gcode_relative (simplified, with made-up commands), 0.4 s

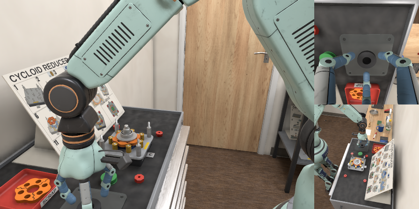R 464 74 992, 0 -1 -100, 48 88 -1, 63, tips 0 -40 147, 34 20 147, -34 19 146. Base. Camera 222 431 1380, 22 -90 -37, -97 -24 0

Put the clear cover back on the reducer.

G91 G1 X-0.2 Y-0.2 Z-9.5 A0.0 B0.0 C0.0 S63.2
